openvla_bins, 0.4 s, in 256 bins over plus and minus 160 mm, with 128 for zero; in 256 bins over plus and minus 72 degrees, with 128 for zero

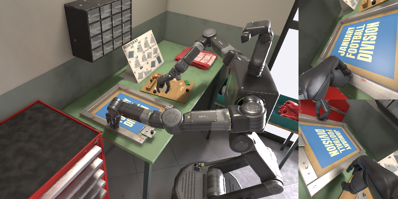R 87 -54 1515, -5 79 61, -100 -9 3, 20, tips 15 21 125, 15 67 125, 7 44 74, -10 40 66, -21 39 59. L -187 156 1308, -1 88 48, 33 46 -83, 0, tips 12 -45 122, 21 -44 123, 5 -49 124, -12 -51 122, -28 -88 110. Base. Camera 975, 5 -79 -61

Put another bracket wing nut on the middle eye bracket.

144 76 195 129 111 114 8 128 133 127 128 125 127 128 128 128 128 128 128 128 128 128 128 128 128 128 128 128 2 128 128 128 128 128 128 128 128 128 128 128 128 128 128 128 128 128 128
